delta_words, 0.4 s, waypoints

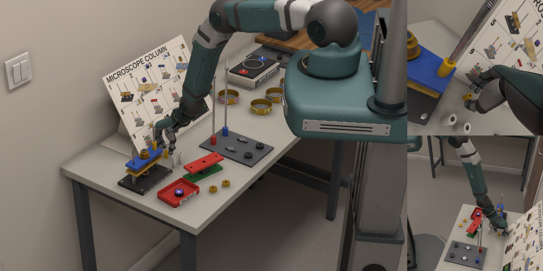R -121 1184 1829, 0 100 0, -67 0 74, 27, tips 15 26 124, 24 68 125, 6 68 125. Base. Camera 1220, 0 53 85, 100 0 0

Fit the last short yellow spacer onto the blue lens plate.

R down 12 tipaway 0 open 1t500500500i500500500m500500500 B500500500
